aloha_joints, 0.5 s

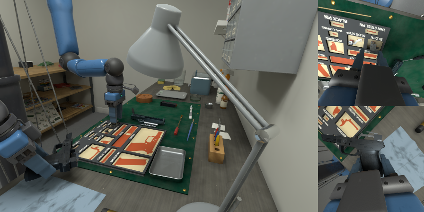R joints 26 -11 107 27 -92 -79, 399 -257 66, 26 38 -89, 82 -57 0, 55. L joints -19 -1 100 0 -99 -160, 409 100 51, 0 0 -100, -1 100 0, 39. Torso joints 845. Base. Camera 765 -539 374, -23 91 -34, 96 26 5
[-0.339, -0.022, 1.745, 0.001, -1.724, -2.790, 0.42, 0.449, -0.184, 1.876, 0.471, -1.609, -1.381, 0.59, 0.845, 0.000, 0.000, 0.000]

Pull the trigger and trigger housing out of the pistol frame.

[-0.567, 0.149, 1.658, -0.003, -1.806, -2.339, 0.55, 0.450, -0.185, 1.878, 0.473, -1.610, -1.381, 0.48, 0.845, 0.000, 0.000, 0.000]
